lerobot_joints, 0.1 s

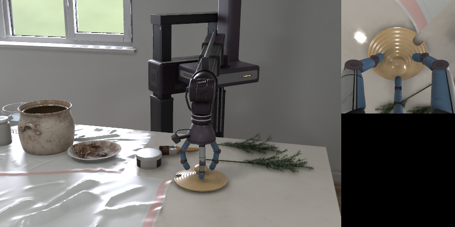R joints 38 261 261 0 -90 171, 805 -594 953, 0 0 -100, -87 49 0, 71, tips 0 -44 146, 37 22 146, -38 22 147. Torso joints 719. Camera 1819 -1296 1506, -82 48 -29, 51 86 0
{"j1.pos": 38.2, "j2.pos": 260.8, "j3.pos": 260.8, "j4.pos": 0.1, "j5.pos": -90.2, "j6.pos": 171.2, "grip.pos": 50, "thumb_x.pos": 0.0, "thumb_y.pos": -43.6, "thumb_z.pos": 146.4, "index_x.pos": 37.5, "index_y.pos": 21.6, "index_z.pos": 146.4, "middle_x.pos": -37.7, "middle_y.pos": 21.9, "middle_z.pos": 146.7, "t1.pos": 718.7}

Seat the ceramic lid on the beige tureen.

{"j1.pos": 38.1, "j2.pos": 261.0, "j3.pos": 261.0, "j4.pos": 0.1, "j5.pos": -90.2, "j6.pos": 171.3, "grip.pos": 47, "thumb_x.pos": 0.0, "thumb_y.pos": -40.6, "thumb_z.pos": 146.4, "index_x.pos": 34.5, "index_y.pos": 19.6, "index_z.pos": 146.4, "middle_x.pos": -34.7, "middle_y.pos": 19.9, "middle_z.pos": 146.7, "t1.pos": 719.6}
